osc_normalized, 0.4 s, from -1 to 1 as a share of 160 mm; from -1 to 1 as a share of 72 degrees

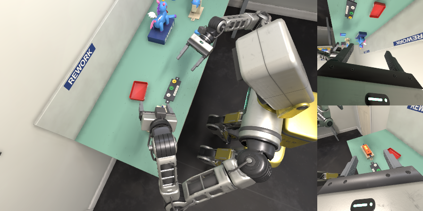R 385 -141 258, 41 82 -39, 91 -38 17, 76. L 424 136 341, 47 -68 -56, 88 34 33, 91. Base. Camera 260 350 958, 23 -33 -92, -93 -35 -10

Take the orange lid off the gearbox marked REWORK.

[0.113, 0.150, -0.194, -0.045, 0.044, -0.016, -0.16, 0.070, -0.066, -0.329, -0.224, 0.510, 0.311, -0.55, 0.000, 0.000, 0.000]
